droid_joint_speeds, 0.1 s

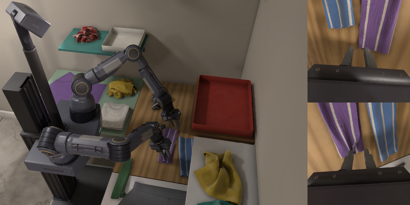R joints 2 81 40 81 -99 60 -1, 566 20 806, 34 -4 -94, 93 -12 35, 27. L joints 21 59 16 87 -70 26 -54, 595 247 806, 34 -4 -94, -93 12 -34, 27. Torso joints 564. Base. Camera 681 -927 2154, -13 70 -70, 99 16 -2

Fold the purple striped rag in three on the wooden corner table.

[0.01, -0.10, 0.16, -0.08, 0.43, 0.18, -0.32, 0.72, 0.07, -0.05, 0.31, -0.14, 0.47, 0.62, -0.49, 0.72, 0.000, 0.000, 0.000, 0.00]
